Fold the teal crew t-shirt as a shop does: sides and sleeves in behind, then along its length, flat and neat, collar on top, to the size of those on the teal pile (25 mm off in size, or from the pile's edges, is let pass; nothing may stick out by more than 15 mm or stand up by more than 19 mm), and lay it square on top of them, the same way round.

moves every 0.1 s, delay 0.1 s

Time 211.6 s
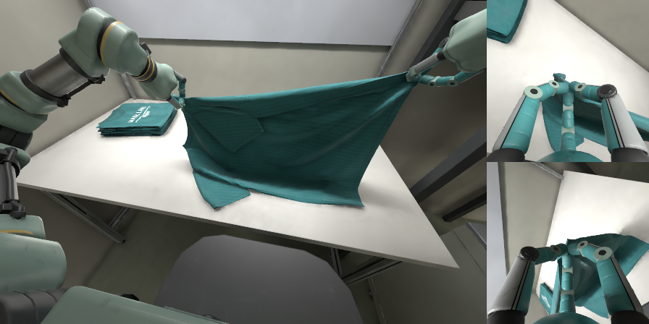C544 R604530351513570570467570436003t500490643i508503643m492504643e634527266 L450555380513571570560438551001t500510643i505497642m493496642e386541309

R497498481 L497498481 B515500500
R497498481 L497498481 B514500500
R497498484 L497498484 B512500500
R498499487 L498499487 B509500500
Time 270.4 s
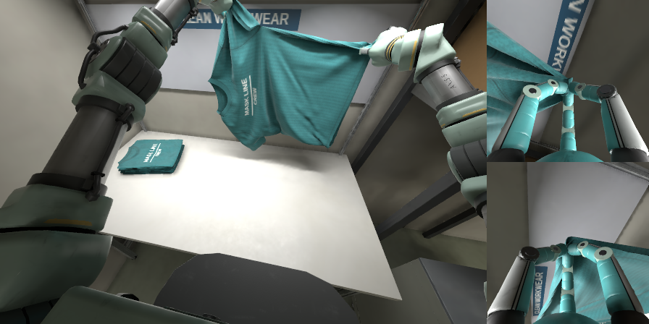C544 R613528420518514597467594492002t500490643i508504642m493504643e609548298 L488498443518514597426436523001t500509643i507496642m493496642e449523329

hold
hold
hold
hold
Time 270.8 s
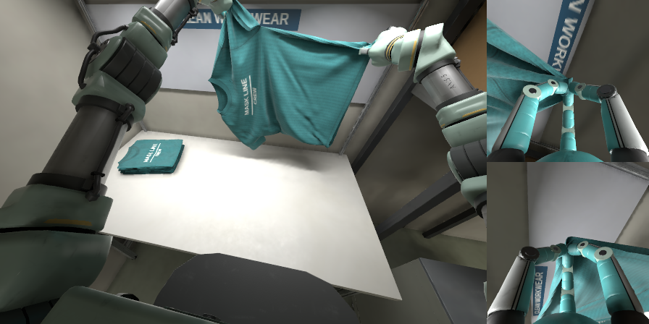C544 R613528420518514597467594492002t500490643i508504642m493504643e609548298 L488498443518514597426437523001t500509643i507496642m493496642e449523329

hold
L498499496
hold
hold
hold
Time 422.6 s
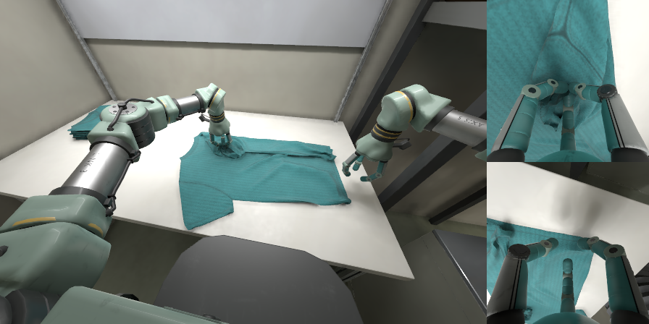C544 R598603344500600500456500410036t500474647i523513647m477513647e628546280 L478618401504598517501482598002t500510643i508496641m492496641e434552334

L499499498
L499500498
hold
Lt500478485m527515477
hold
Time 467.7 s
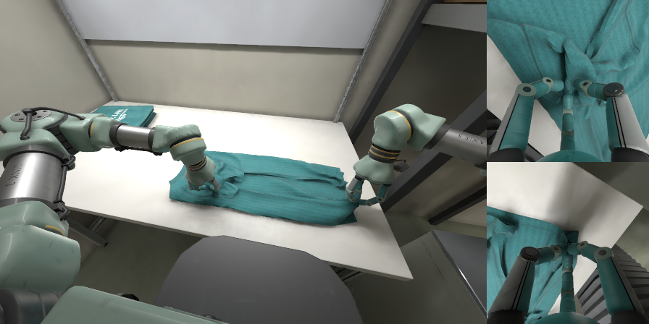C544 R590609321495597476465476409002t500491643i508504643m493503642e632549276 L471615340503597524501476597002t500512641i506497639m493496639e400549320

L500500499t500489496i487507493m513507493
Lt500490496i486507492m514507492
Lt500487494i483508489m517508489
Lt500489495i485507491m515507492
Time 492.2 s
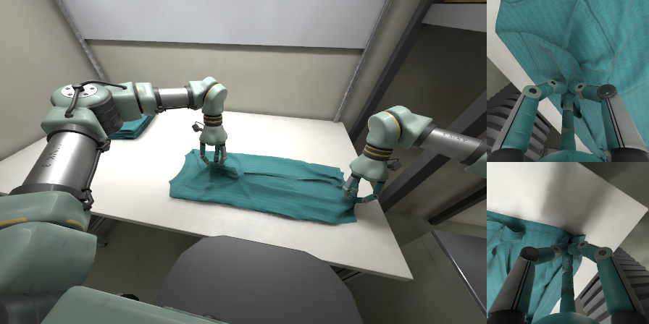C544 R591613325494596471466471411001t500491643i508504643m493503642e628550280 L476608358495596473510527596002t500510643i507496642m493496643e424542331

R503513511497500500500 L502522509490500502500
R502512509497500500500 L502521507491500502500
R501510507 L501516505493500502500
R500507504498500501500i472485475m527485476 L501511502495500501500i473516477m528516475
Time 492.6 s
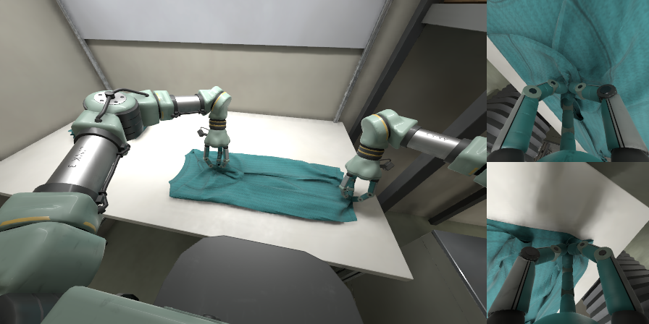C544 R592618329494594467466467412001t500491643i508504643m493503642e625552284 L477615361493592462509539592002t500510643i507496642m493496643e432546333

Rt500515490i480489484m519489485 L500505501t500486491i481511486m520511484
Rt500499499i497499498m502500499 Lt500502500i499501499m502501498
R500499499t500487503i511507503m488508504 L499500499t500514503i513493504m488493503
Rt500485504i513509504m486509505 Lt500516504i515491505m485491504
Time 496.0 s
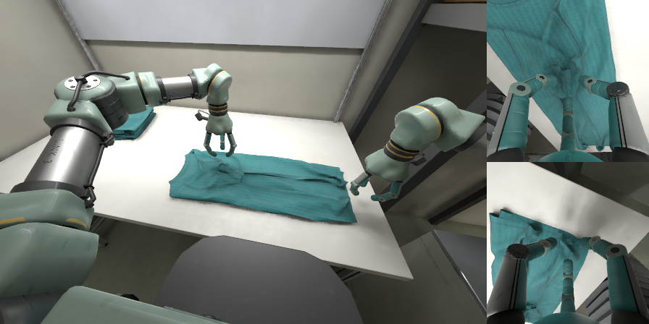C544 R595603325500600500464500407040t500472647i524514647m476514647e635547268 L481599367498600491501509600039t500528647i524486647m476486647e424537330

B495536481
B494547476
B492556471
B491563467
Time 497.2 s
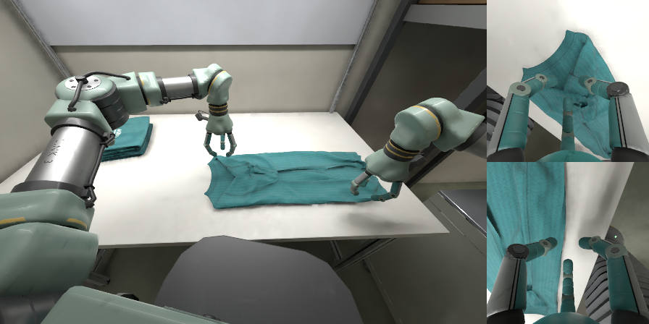C544 R596603325501600500464500407040t500472647i524514647m476514647e639547268 L482599367499600491501509600039t500528647i524486647m476486647e428537330

B498515492
hold
hold
hold
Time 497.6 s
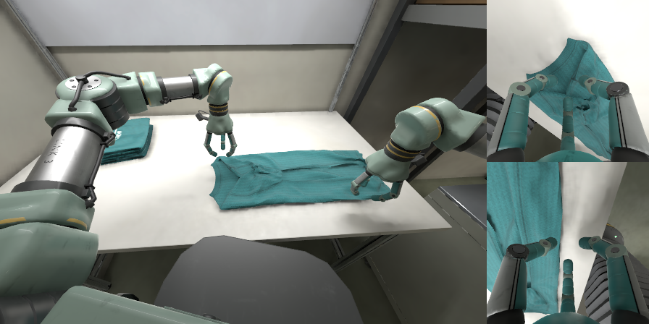C544 R596603325500600500464500407040t500472647i524514647m476514647e636547268 L482599367498600491501509600039t500528647i524486647m476486647e426537330

hold
hold
hold
hold
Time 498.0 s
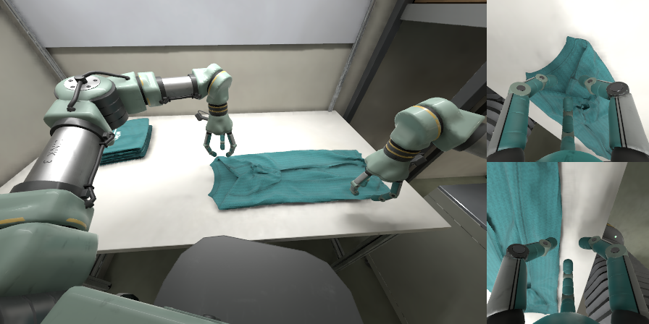C544 R596603325500600500464500407040t500472647i524514647m476514647e637547268 L482599367498600491501509600039t500528647i524486647m476486647e426537330

hold
Ri499499500 Lt500499500i499500500m501500500
R497499499 L499499499
R493499499
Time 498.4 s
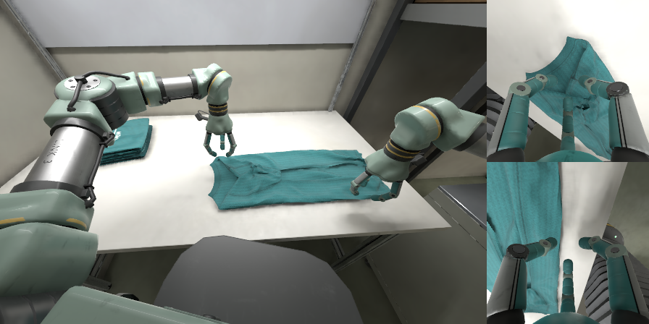C544 R596603325500600500464500407040t500472647i524514647m476514647e636547268 L482599367498600491501509600038t500527647i523486647m477486647e426537330

R486499499500501500500 L498500500500501500500
R479500499 L498501501501502500500
R471500499500502500500 L498502502501503500500
R463501499500502500500 L498502503501504499500
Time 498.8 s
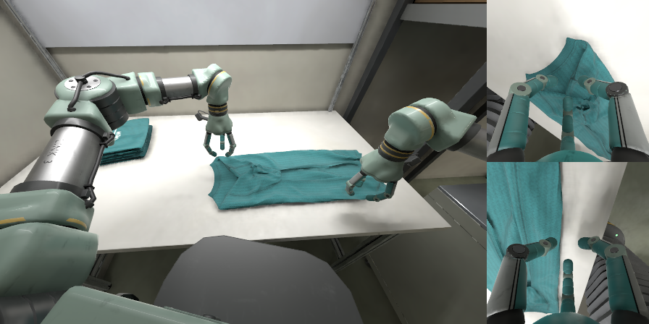C544 R590603325500600500463500407039t500472647i523513647m476514647e635547271 L481600368498600491503509600038t500527647i523486647m477486647e426537330

R455501499500503500500 L497503504501504499500
R447502499500504500500 L497503505501504499500i501500500
R440503499500504500500 L496504505502505500500
R435503499500504500500 L496504506502506500500
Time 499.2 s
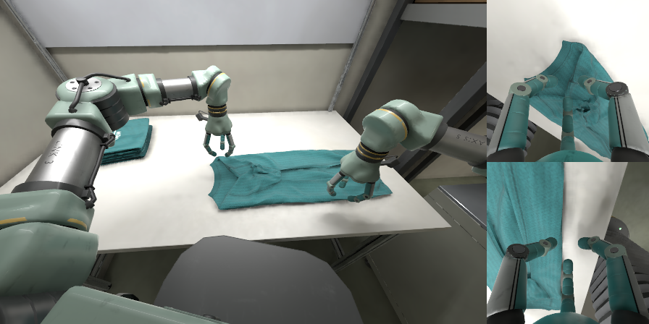C544 R571605325501600500459500409039t500472647i523513647m476514647e628549281 L480601370498600493508507599038t500527647i524486647m477486647e426538331

R432503499500504500500 L496505506502506500500m499500500
R431503499500505500500i501500500 L496505506502506499500t500501500
R431503499501505501500 L497505506501506499500
R431504499501505501500 L497505506501506499500
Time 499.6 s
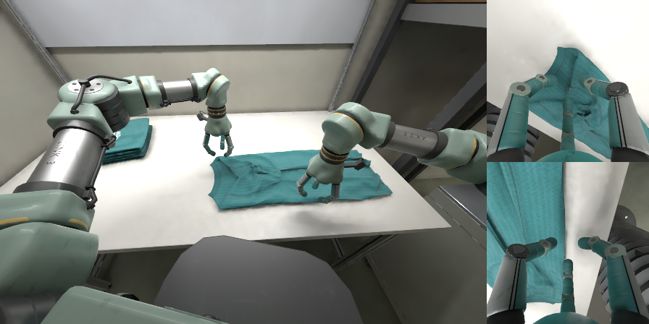C544 R549606325501600500454500411040t500472647i524513647m476514647e614551295 L479603372499600495515506599039t500528647i524486647m476486647e426539331

R431504499500504501500 L497505506502506499500
R432503499500504500500 L497505506502507499500
R432503499500504500500 L496504506502506500500
R432503498501505500500 L496504506502506500500
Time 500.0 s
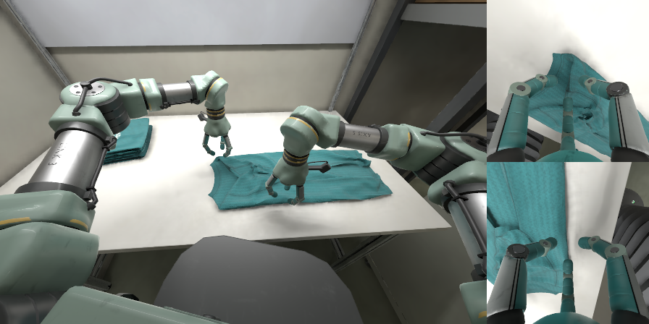C544 R526608325501600500450500413040t500472647i524513647m476514647e596553307 L478606375499600496523504597039t500528647i524486647m476486647e426540331

R432503498500505501500 L497504506502506500500
R433503498500505501500 L498505506502506499500
R436503499500504501500 L498504506502506499500
R440503499501504501500 L498504505502506499500
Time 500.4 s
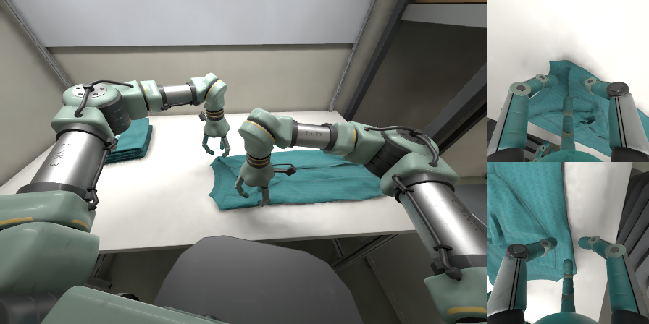C544 R506609325501600499446500416040t500472647i524513647m476514647e575555313 L478607377500600498529502596039t500528647i524486647m476486647e426541331

R448503499501503500500 L498503504501505500500
R455502498501503500500 L499503503501504500500
R464501499 L499502502501503500500
R472500499500502501500 L500501502501503500500
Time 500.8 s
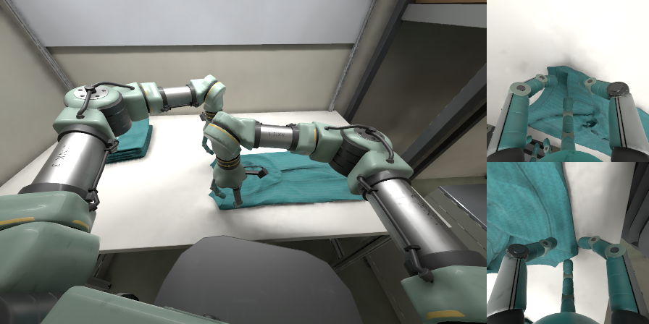C544 R490610325501600500443500418040t500472647i524513647m476514647e559556315 L477609379500600499534501594039t500528647i524486647m476486647e426542331

R480500499
R487500499
L501499499
hold
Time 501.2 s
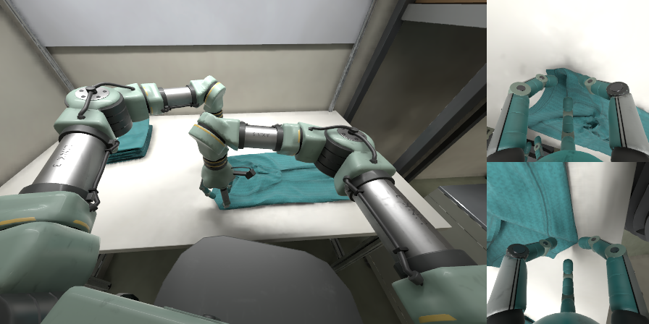C544 R484611325500600499442500419040t500472647i524513647m476514647e554556315 L477609379500600500535500594039t500528647i524486647m476486647e426542331

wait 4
R502499498
hold
hold
hold
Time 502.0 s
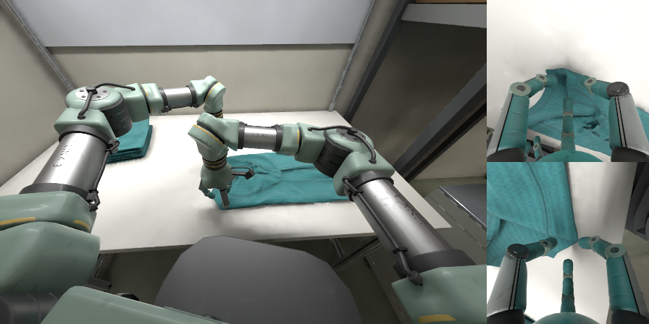C544 R485611325500600500442500419040t500472647i524513647m476514647e554556315 L477609379500600500535500594039t500528647i524486647m476486647e426542331

hold
R501500499i499500500 L500500498t500499500i499500500m501500500
R501502498 L500502498500499500500
R502505497 L500507498500497500500
R502508496501501500500e503513499 L500511499500495500500
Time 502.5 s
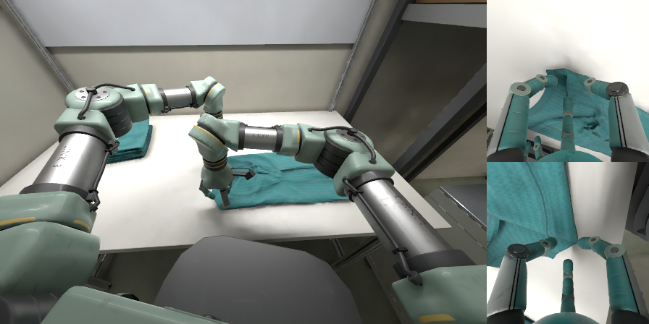C544 R485611324500600500442500419039t500472647i524513647m476514647e554557315 L477610379500600500534500594038t500527647i523486647m477486647e426543331

R502512496e503515499 L499515499500494500500
R502514495t500501500m500499500 L499516499501493500500
R502516496 L499518498501493500500
R502515497 L500516498501494500500
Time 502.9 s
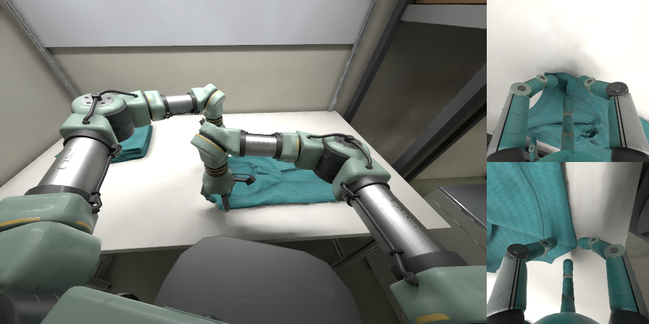C544 R485616323500600500441500419039t500473647i523513647m476514647e555562315 L476616379500600500527500596038t500527647i523486647m477486647e425547331

R501513498 L500513498500495500500
R501509498 L501509498
L501504499500498500500
R501501499
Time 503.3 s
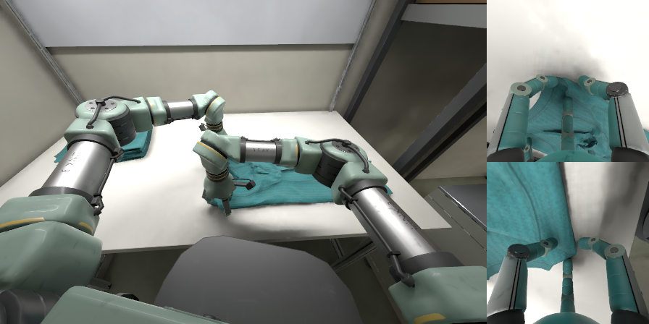C544 R485620323500600500441500419038t500473647i523513647m476513646e555564315 L476620379500600500523500597038t500527647i523486647m477486647e425549331

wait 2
R500500499
R500501499 L501501499
R500502498 L501502499
R501502498 L500503499
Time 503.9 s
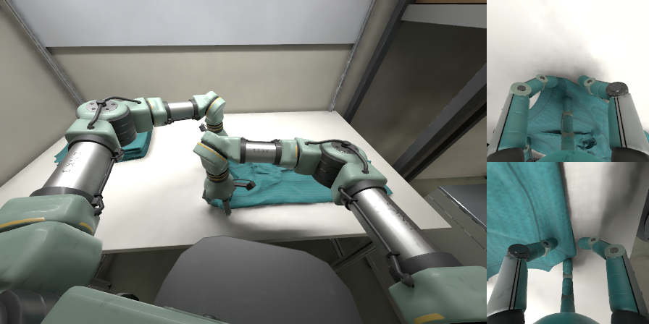C544 R485621323500600500441500419038t500473647i523513647m476513646e555565315 L476621379500600500522500597038t500527647i523486647m477486647e425550332

R501502498t500503499i496498499m504498499 L500503498t500496499i497502499m503503499
R501502499t500509497i490494496m510495496 Lt500493497i493505497m507505497
Rt500513495i484491493m516491493 Lt500497499i498502499m502502499
Rt500512495i486492493m514492493 Lt500501501i501500501m499499501
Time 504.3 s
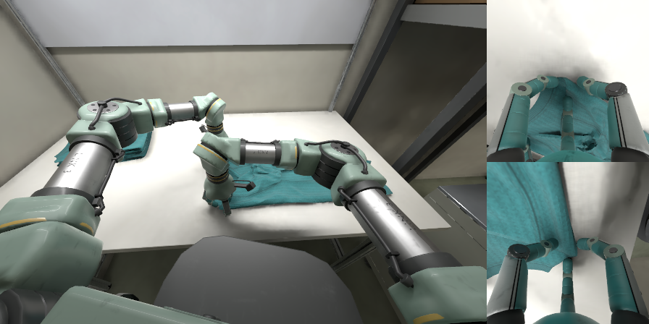C544 R485622324500600501441501419021t500480644i515509644m484509643e555565315 L476622379500600500522500597027t500522645i519489645m481489645e425550332

R500501499t500506498i493496497m507496497 L500501500i503498502m496498502
Rt500501501i501500502m499501502 Lt500502501
R501501499t500498503i504503504m496503504 Lm496498503
R501501499t500497502i504503503m496503503 L500502498
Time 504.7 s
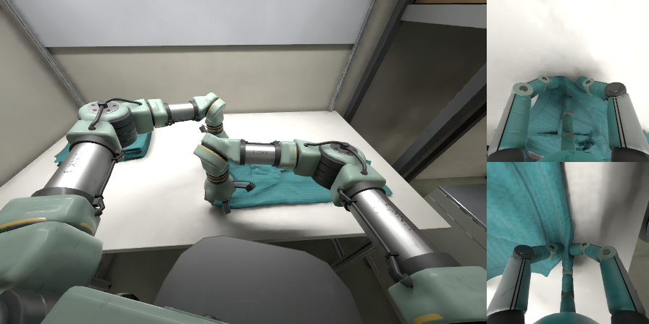C544 R485622323500600500441500419011t500485643i511506643m488507643e555565315 L476622380500600500522500597032t500525647i521488646m480488645e425550332

R501502499t500497502i503502502m497502502 Li502499501m495499503
Ri503501502m498502502
Rt500497502m498501501 Lm494498502
Ri502501501m498501501 L500502499
Rt500496503m498501501 Lt500497499i497502499m501501500
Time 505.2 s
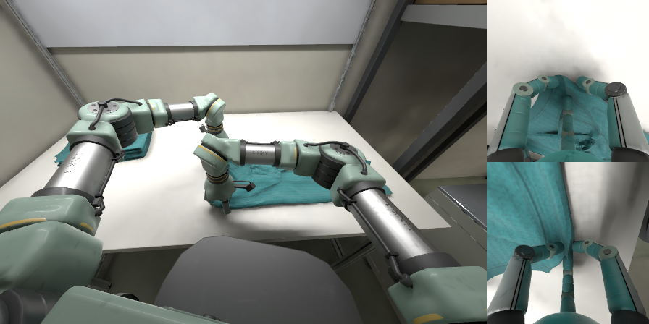C544 R485622324500600501441501419018t500485644i515509646m484509645e555565315 L476621380500600500522500597032t500525647i521488647m480488646e425550332

Rt500495503i503502501m497501501 Lt500494498i493504497m506504498
Rt500493503i504502501m497502501 Lt500491497i488507495m510507496
R501501499t500492503i504502501m497502501 L500502499t500492497m510506496
Rt500491503 Lt500496499i495503498m506504498
Rt500490503i502501500 L500501499t500499501i500500501m501501501
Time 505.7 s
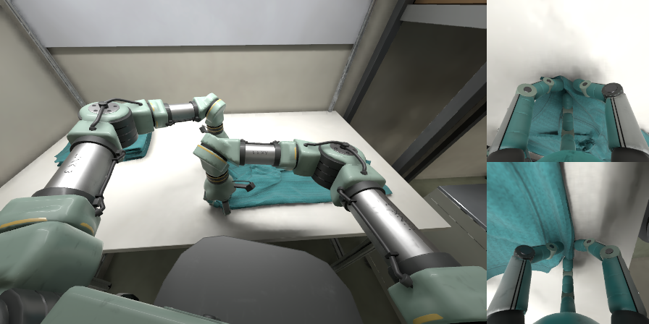C544 R485622323500600501441501419025t500483645i519511647m481511647e555565315 L476622379500600500522500597011t500516644i511494642m489493643e426551332

Rt500490503 Lt500501501i503498502m498499502
Rt500491503 L500501499t500502501i503498502
Rt500491503 Lm497499502
Rt500492503 Lt500501501i503498502m497498502
Lt500501501
Rt500492503 L500502499i503498502m496498503
Rt500498501i498499499m502498499 Li503498502
Rt500506498i490494496m511494495 Lt500502501i504498502m495497503
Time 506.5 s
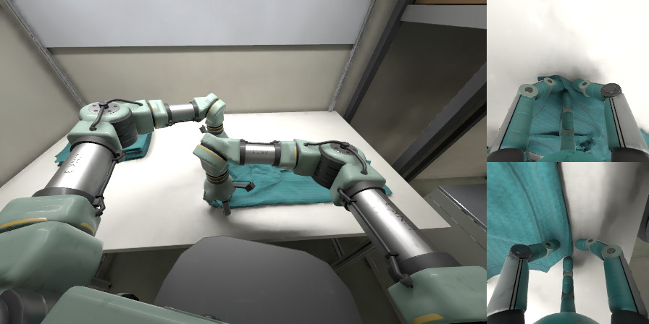C544 R485622323500600501441501419029t500477646i520511646m481511647e555565315 L476622380500600500522500597015t500518646i513492644m488493644e426551332

R501502500t500501500i497498499m504498499 L500502499t500503501i505497502m494497503
Rt500508497i489494495m511494495 Lm493497503
Rt500513495i485491491m515491491 Li506497502m492496503
Rt500511496i487492493m513492493 Lt500503501i507497503m491496504
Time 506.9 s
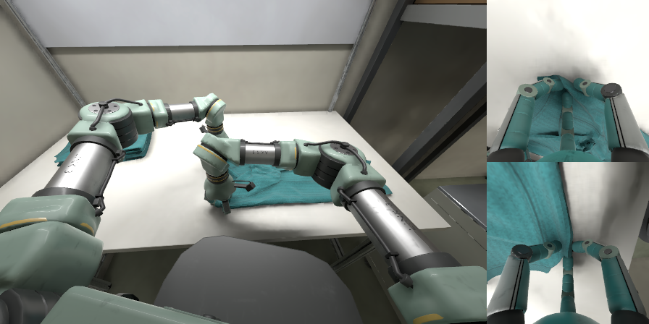C544 R485622324500600501441501419007t500485643i509505642m492505642e554565315 L476622380500600500522500597018t500520646i514492645m488492644e425551332

R501501499t500512495i486492491m514492491 L500501498t500498500i501500501m497500502
Rt500509496i488494493m512494493 Lt500494498i496503499m503503500
R501501499t500507497i490496495m510495495 L500502498t500490495i490506495m508506496
Rt500505499i492497497m507497497 Lt500491496i490506495m509506496
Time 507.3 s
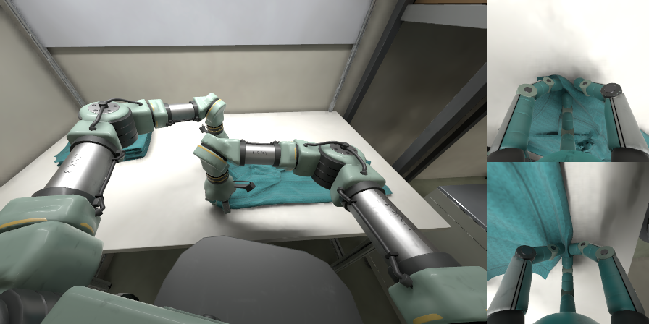C544 R485622324500600501441501419005t500487643i509504642m493504642e555565315 L476622379500600500522500597011t500515645i511494644m489493644e425551332

Rt500503499i495498498m505498498 Lt500496498i495502498m504503498
R501502499t500502500i496499499m503499499 Lt500499501i501500501m500501501
Rt500500501i499500500m501500500 Lt500501501i503499502m498500502
Rt500498501i501501501m499501501 L499501499t500501501i504498502m497499502
Rt500497502i502502502m498501502 Li503498502m497499502
R501502499i502502502m497501502 L500502499t500501501i503498502m496499503
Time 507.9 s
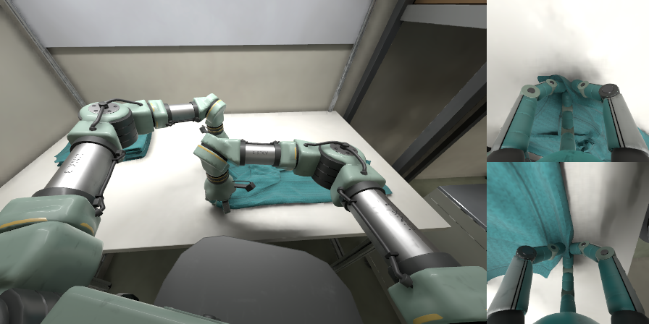C544 R485622324500600501441501419009t500487643i511507645m490506645e555565315 L476622380500600500522500597009t500515645i510494644m491494643e425551332

Rt500500501i498499499m502499499 Lt500498499i499501500m500501500
Rt500503499i493496496m507496496 Lt500497499m501501500
Rt500509496i486491491m514492491 Lt500492497i493505496m506505497
Rt500514493i480488486m520489486 Lt500487493i486508491m513508492
R500501498t500521487i473485477m527485477 Lt500479488i477513482m522514483
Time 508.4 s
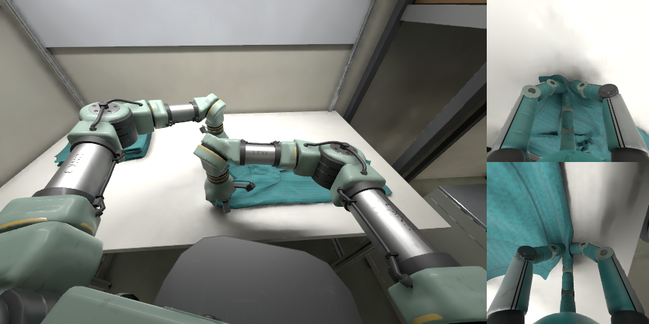C544 R485622324500600501441501419004t500489643i509504643m493504643e555565315 L476622379500600500522500597004t500513645i507495642m493494642e425551332

Rt500522486i471484475m528484475 Lt500476485i476515479m525516479
Rt500522486 Lt500475484i475516477m524517478
R501502498i471484475 Lt500475483m524518477
Li474516476
Rm528483474 L500502498
R501501498
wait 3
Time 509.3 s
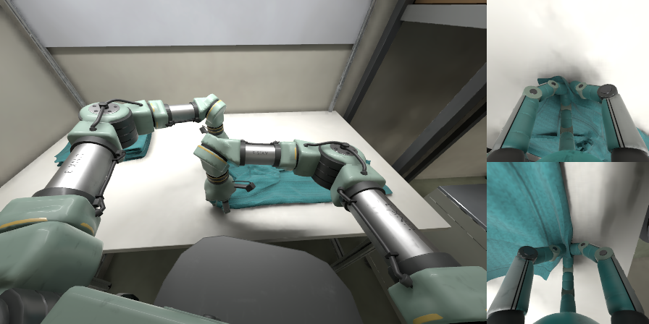C544 R485622324500600501441501419003t500490642i508505643m493504643e555565315 L476622380500600501522499598002t500512644i506495642m496494641e425551332

R500500499 L499500498
R500498499499499501500 L499499498
R499495499 L498495498499500501500
R498491498 L497491499
R496486498500500500500 L496485499
R495481498 L495480498
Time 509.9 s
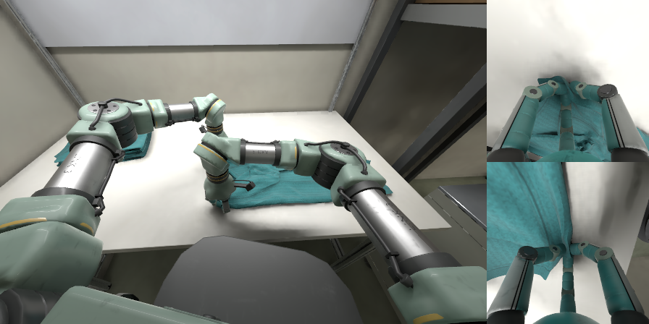C544 R485621323500600500442500419003t500490642i508505643m493504643e554564315 L476621379500600500522500597002t500512644i506495642m496494641e425549331

R494477498 L493476498
R493473498 L492472498
R492471498 L491470498
R490469498 L490468498
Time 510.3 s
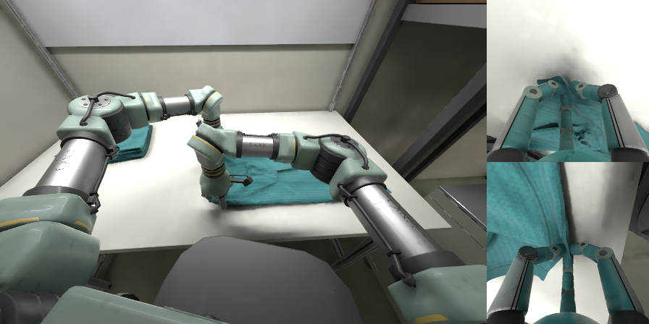C544 R483614323500600500442500419003t500490642i508505643m493504643e552558315 L473614379500600500522500598002t500512644i506495642m496494641e423544330

R489467498 L489467498
R488467498 L488466498
R488467498 L488467497
R489467498 L489467497
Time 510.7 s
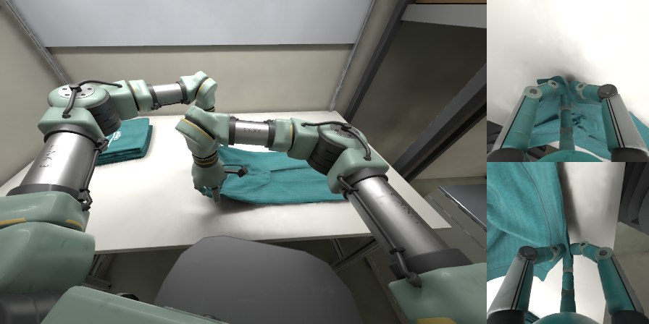C544 R478602323500600500442500419003t500490642i508505643m493504643e547551315 L469602379500600500522500598002t500512644i506495642m496494641e420538328

R489467498 L489467498
R489467498 L489467498
R489467498 L489466498
R490467498 L489466498
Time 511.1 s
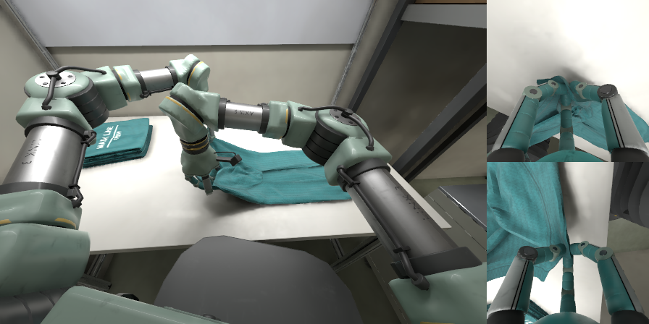C544 R474591322500600500442500419003t500490642i508505643m493504643e543542313 L465592378500600500522500598002t500512644i506495642m496494641e418532326

R489467497 L490466498
R490467497 L490467498
R490467498 L490467497
R490466498e486479492 L490466498
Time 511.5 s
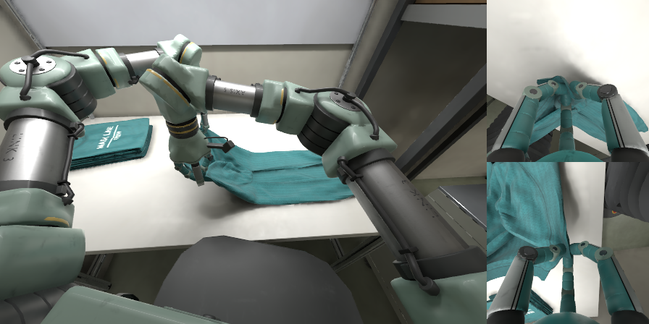C544 R471582322500600500442500419003t500490642i508505643m493504643e539534311 L462582378500600500522500597002t500512644i506495642m496494641e417526324

R491466498e487479491 L491466498
R492466498e485480491 L492466498
R493468498e487479490 L493467498
R494469498 L494469498
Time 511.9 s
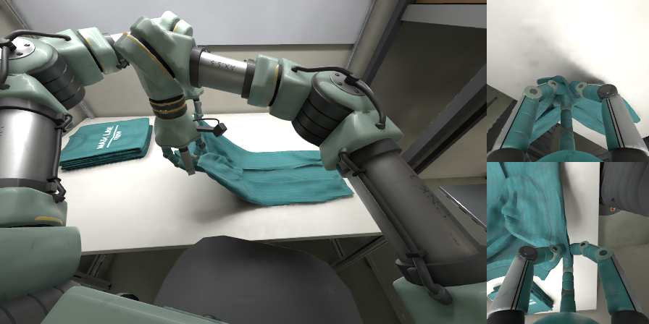C544 R468571322500600500442500419003t500490642i508505643m493504643e535527308 L459571378500600500522500597002t500512644i506495642m496494641e417519321

R495472498 L495472498
R497475498 L496475498
R498480498 L497479498
R499484498 L499483498
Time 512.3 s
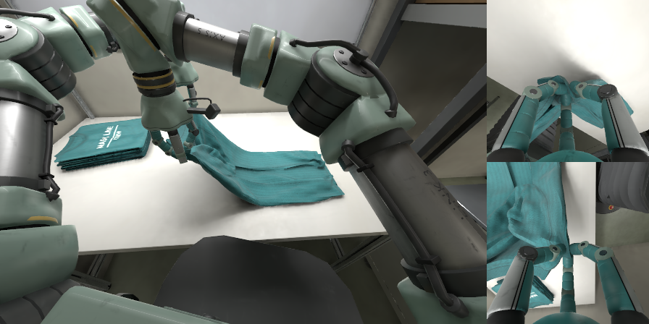C544 R466562322500600500442500419003t500490642i508505643m493504643e532520305 L457562378500600500522500598002t500512644i506495642m496494641e418515320

R499488499 L500488498
L500492498
R500495499 L500495499
hold
